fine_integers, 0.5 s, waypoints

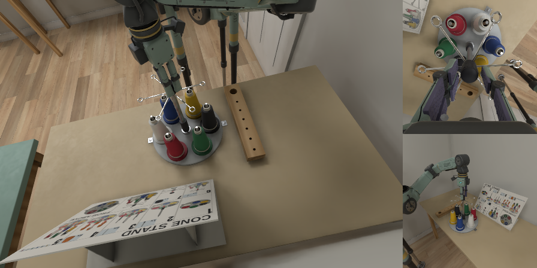R 577 -176 271, 0 0 -100, -88 -47 0, 39. Base. Camera 973 -106 646, -50 -2 -87, 18 97 -13
57740,-17569,27090,26916,-16139,-10,3944,0,0,0

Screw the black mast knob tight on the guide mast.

57749,-17553,27073,31418,296,-4,3947,-16,1,0
